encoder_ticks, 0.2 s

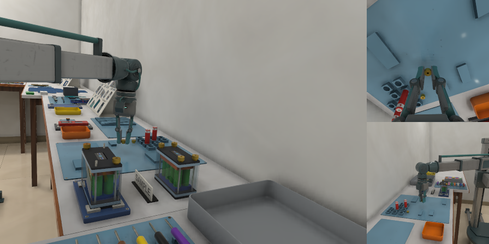R joints 55 90 154 154 0 -90 -30, 490 -630 852, 0 0 -100, 43 91 0, 14. Torso joints 586. Base. Camera -307 -379 1086, 84 -50 -19, -50 -86 9
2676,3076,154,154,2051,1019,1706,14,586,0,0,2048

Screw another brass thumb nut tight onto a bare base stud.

2703,3097,129,129,2050,998,1606,0,586,0,0,2048
